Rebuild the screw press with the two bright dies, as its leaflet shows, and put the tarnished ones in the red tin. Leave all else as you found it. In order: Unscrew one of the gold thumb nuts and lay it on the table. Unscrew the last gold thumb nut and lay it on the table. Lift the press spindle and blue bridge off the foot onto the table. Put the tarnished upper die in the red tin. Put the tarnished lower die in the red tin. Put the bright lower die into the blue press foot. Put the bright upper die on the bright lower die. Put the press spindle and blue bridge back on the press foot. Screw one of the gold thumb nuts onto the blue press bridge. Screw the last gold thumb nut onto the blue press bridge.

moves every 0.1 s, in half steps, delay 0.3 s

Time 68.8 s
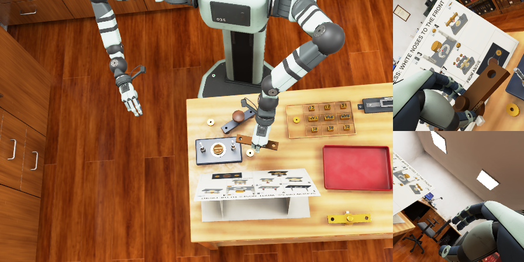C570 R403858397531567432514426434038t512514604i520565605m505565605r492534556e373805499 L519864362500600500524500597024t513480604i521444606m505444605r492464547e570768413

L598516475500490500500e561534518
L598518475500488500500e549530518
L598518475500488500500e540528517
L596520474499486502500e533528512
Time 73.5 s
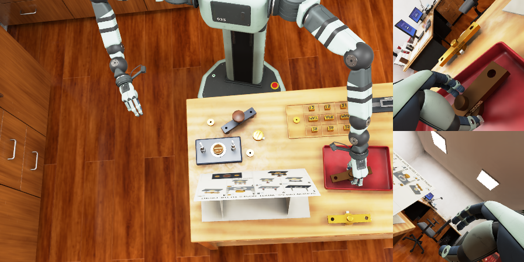C570 R403858397531567432515426434038t512514604i520565605m505565605r492534556e373804498 L607901339499600499478501598044t513489604i520433606m505432605r492466554e597804415

L502482501496498502500t499503500i500496499m500496500e511496508
L500466503491500506500t499505500
L491458506473502513500t500504500i500496500
L480458510457502521500t500502500
L461456513451500526500
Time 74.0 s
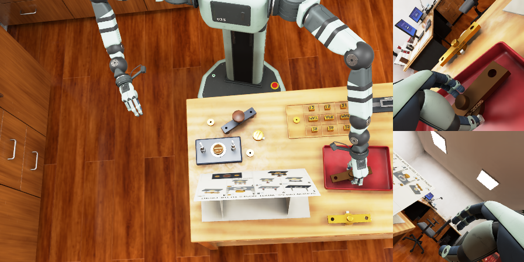C570 R403858397531567432514426434038t512514604i520565605m505565605r492534556e373805498 L607900339498600498478501597044t513489604i520432606m505433605r492466555e599804417

L439454515450502530500
L422454515457502531500
L412458515467504528500
L405462514475506527500
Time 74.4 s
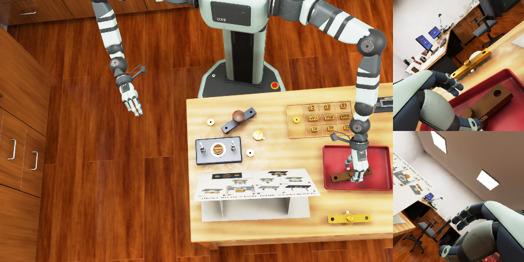C570 R403858397531567432515426434038t512514604i520565605m505565605r492534556e373805499 L602891340484595471477525594051t513493604i520428606m505429605r492466555e610803428

L407466516481506526500
L405468517488508523500
L405470517495510521500e489504484
L405470517499510519500
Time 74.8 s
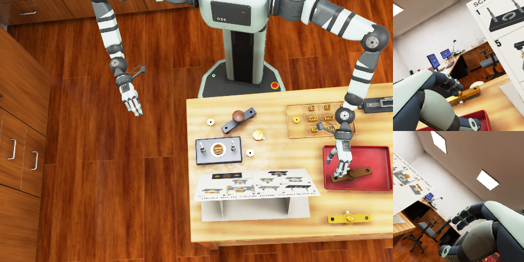C570 R403858397531567432514426434038t512514604i520565605m505565605r492534556e373805498 L582881342465578449471543586051t513493604i520428606m505429605r492466555e613806432

L406472520500510517500
L403474520504510515500
L403476520508512513500
L403476520508512509500
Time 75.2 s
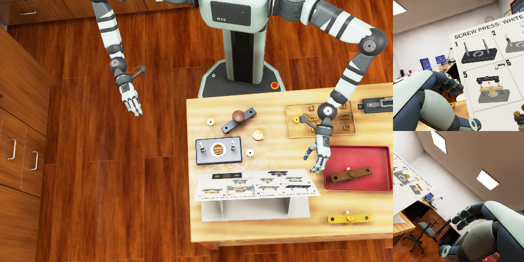C570 R403858397531567432514426434038t512514604i520565605m505565605r492534556e373805498 L560875345449568448469543585051t512493604i520428606m505429605r492466555e610807429

L405478522510512507500
L405478524512512504500
L405480524514514501500
L402484525515514496500e452474464
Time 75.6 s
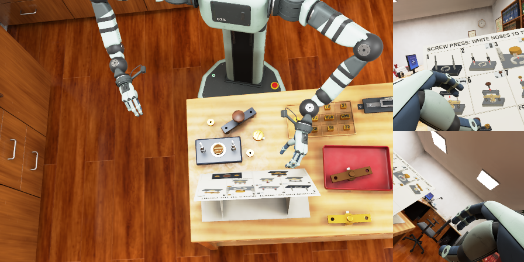C570 R403858397531567432515426434038t512514604i520565605m505565605r492534556e373805498 L538869350439565455473536589051t512493604i520428606m505429605r492466555e605804423

L401488526516514492500e441468462
L403494528515514486500e426460458
L401498529514514481500
L403508530516516472500
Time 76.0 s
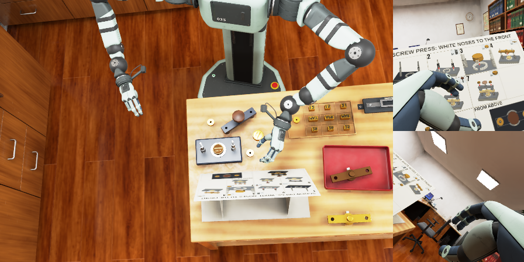C570 R403858397531567432514426434038t512514604i520565605m505565605r492534556e373805498 L516865355435569468481526595051t512493604i520428606m505429605r492466555e596798415

L407518531515518463500
L419532529512516454500
L431546526508516449500
L450560520506516448500
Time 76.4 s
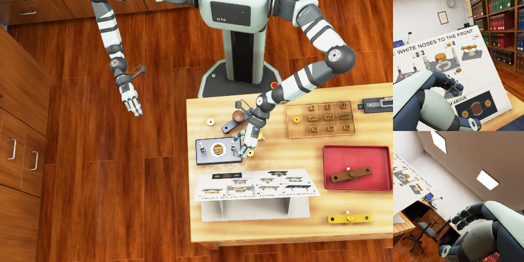C570 R403858397531567432514426434038t512514604i520565605m505565605r492534556e373805498 L494866361443580484496516599051t513493604i520428606m505429605r492466555e576789406

L467570515506516448500
L483564510503514455500e406534506
L494552505502510467500
L500530503503506482500
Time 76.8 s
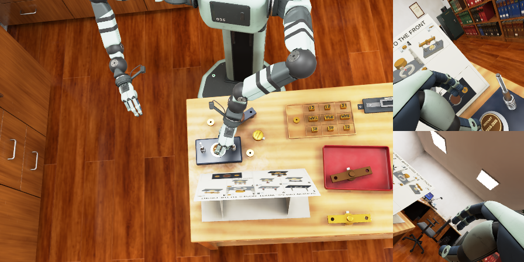C570 R403858397531567432514426434038t512514604i520565605m505565605r492534556e373805499 L479877366475597496513507599051t513493604i520428606m505429605r492466555e546786402

hold
hold
hold
hold
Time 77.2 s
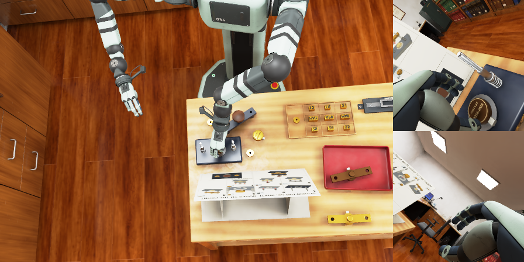C570 R403858397531567432514426434038t512514604i520565605m505565605r492534556e373805499 L477888367500600500522500598051t513493604i520428606m505429605r492466555e531792403

hold
hold
L504498501
hold
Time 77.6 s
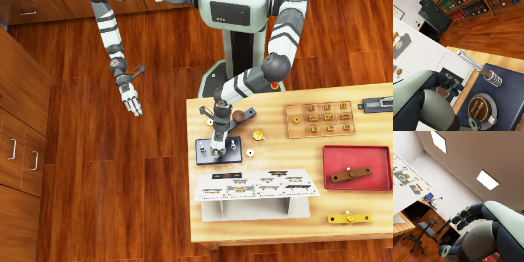C570 R403858397531567432514426434038t512514604i520565605m505565605r492534556e373805499 L477888368500600500522500597051t513493604i520428606m505429605r492466555e531792403

hold
L502498501
hold
L503506502
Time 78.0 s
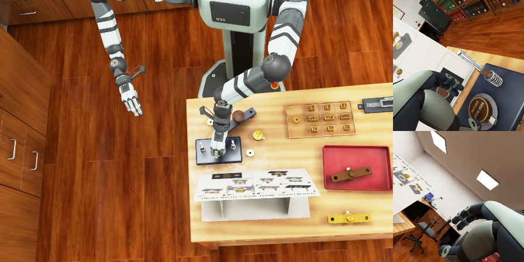C570 R403858397531567432514426434038t512514604i520565605m505565605r492534556e373805499 L477888367500600500522500597051t513493604i520428606m505429605r492466555e531792403

L505520504
L506528502497500500500
L504528501
L503524502
L503522502
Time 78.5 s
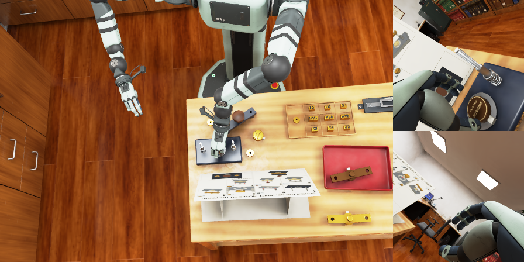C570 R403858397531567432514426434038t512514604i520565605m505565605r492534556e373805499 L477890367500600500522500597051t513493604i520428606m505429605r492466555e531793403

L503518502t500496500i500503500m500503500
L502510501t500492500i500506500m500507500
Lt500489500i500509500m500510500
Lt500488500i500511500m500511500
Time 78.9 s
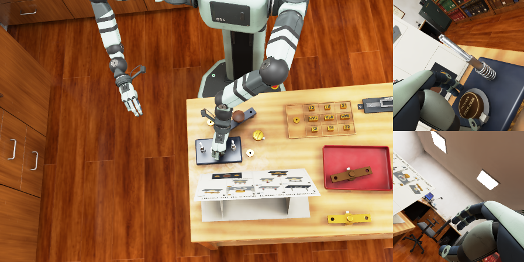C570 R403858397531567432514426434038t512514604i520565605m505565605r492534556e373805498 L478896367500600499522501597051t513493604i520428606m505429605r492466555e529797403

Lt500501500m500502500
Lt501491498i499503499m500504498r500500499
Lt502479495i499507498m500508497r500500497
Lt503470492i499509497m500511496
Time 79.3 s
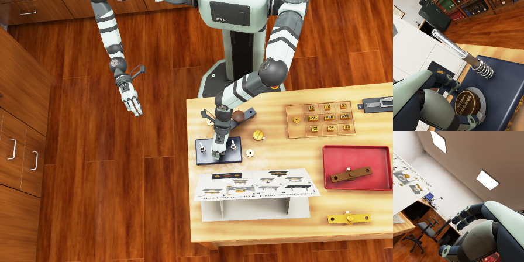C570 R403858397531567432514426434038t512514604i520565605m505565605r492534556e373805499 L478897367500600499522501597039t513487605i520436606m505436606r492466555e529798403

Lt502473493i499511498
L502492501t502472492i499514497m500514496r500500498
L502480501r500500498
L503460500500496500500i498514497r500500498
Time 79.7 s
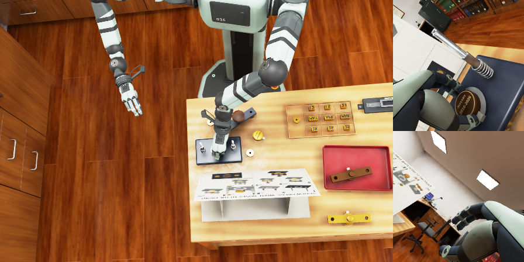C570 R403858397531567432514426434038t512514604i520565605m505565605r492534556e373805498 L478898367500600499522501597037t513486604i520436605m505437605r492466553e529798403

L504440498500492500500
L509424494500486500500t503472492r500500498
L519414484500478500500
L533418472500472500500
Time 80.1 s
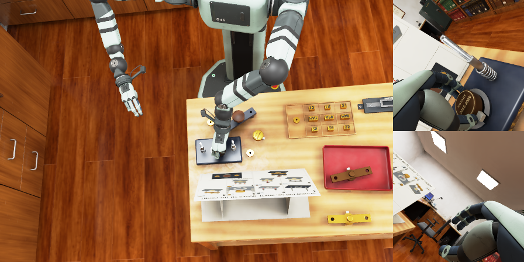C570 R403858397531567432514426434038t512514604i520565605m505565605r492534556e373805499 L478893367500600499521501598037t512486604i521437605m506437605r492466550e529795403

L549430464500468500500r500499498
L565450459502468501500e531482498
L582466459500468500500e542492494
L595480466500470500500
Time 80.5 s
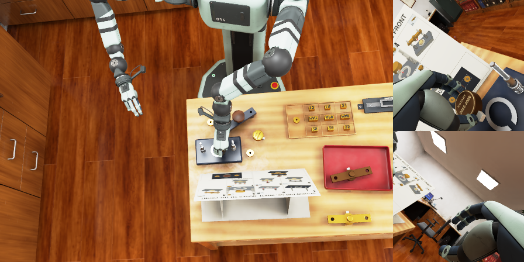C570 R403858397531567432514426434038t512514604i520565605m505565605r492534556e373805499 L481876363500600499506501600037t512486604i520437605m506437605r492466549e532784405

L602492473500472500500r499499500
L605502483500474500500
L606508488498478499500
L605514496498480499500
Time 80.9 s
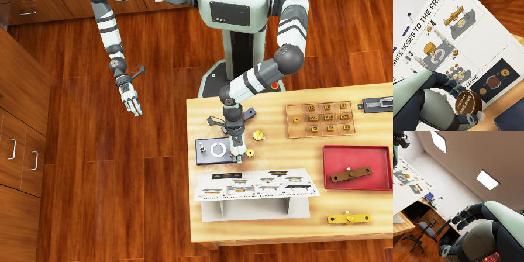C570 R403858397531567432514426434038t512514604i520565605m505565605r492534556e373805499 L498869354500600500481500598037t512486604i520437605m506437605r492465547e542781404

L606518501500480500500
L605520506500482500500
L604520507500484500500e570516507
L604520510500484500500
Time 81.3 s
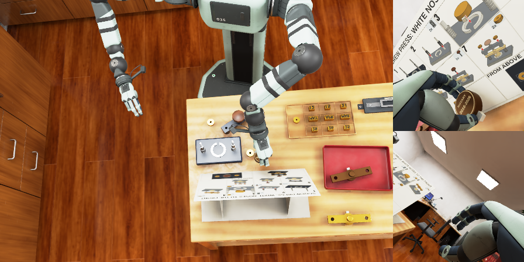C570 R403858397531567432514426434038t512514604i520565605m505565605r492534556e373805499 L521871351500600499464501593037t512486604i520437605m506437605r491464547e555781404

L603522512500484500500
L603522512500486500500
L604522514500486500500
L602522513500486500500
